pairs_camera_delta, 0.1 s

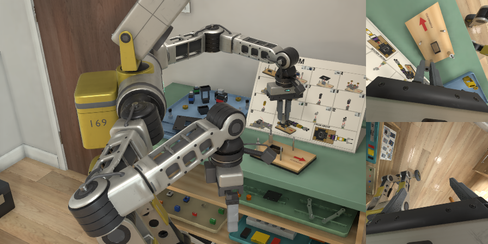R 95 183 991, 6 88 46, 9 46 -88, 110. L 342 -20 1583, 5 88 47, -99 10 -10, 13. Base. Camera 876, -6 -88 -46

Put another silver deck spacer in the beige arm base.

R: position x=+0 y=+0 z=+0 | L: position x=+27 y=+12 z=-22 rotation rx=-0.5 ry=+0.6 rz=-0.3 grip=-13 | base forward=+0 left=+0 turn_left=+0.0
